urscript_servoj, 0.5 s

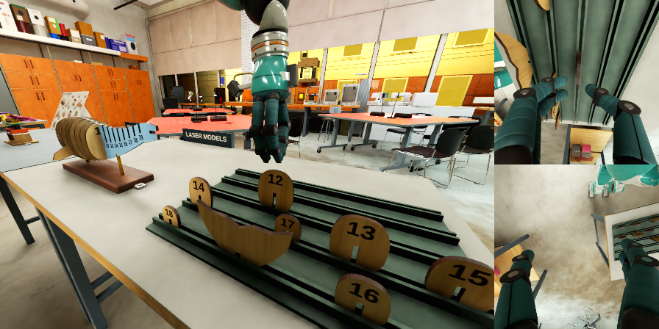R joints 19 147 19 88 -30 109 111, 291 -329 1333, 1 0 -100, 0 100 0, 126, tips 0 -75 146, 12 74 147, -12 74 147. L joints 121 73 -116 107 -62 60 54, 450 230 975, -2 -15 -99, 98 19 -5, 26, tips 0 22 145, 12 -21 147, -12 -21 147. Torso joints 472. Base. Head 41 20. Camera 178 61 1065, 71 62 -34, 66 -75 0
servoj([0.3351, 2.5626, 0.3312, 1.5302, -0.5297, 1.9055, 1.9354]) # right
rq_move(0) # right
set_thumb([0.000, -0.075, 0.146]) # right
set_index([0.012, 0.074, 0.147]) # right
set_middle([-0.012, 0.074, 0.147]) # right
servoj([2.1158, 1.2767, -2.0320, 1.8614, -1.0804, 1.0481, 0.9496]) # left
rq_move(203) # left
set_thumb([0.000, 0.022, 0.145]) # left
set_index([0.012, -0.021, 0.147]) # left
set_middle([-0.012, -0.021, 0.147]) # left
set_torso([0.472])
set_base([0.000, 0.000, 0.0000])
set_head([0.7194, 0.3491])

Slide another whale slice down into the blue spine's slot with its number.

servoj([2.1119, 1.2759, -2.0331, 1.8634, -1.0848, 1.0415, 0.9531]) # left
set_head([0.7181, 0.3494])
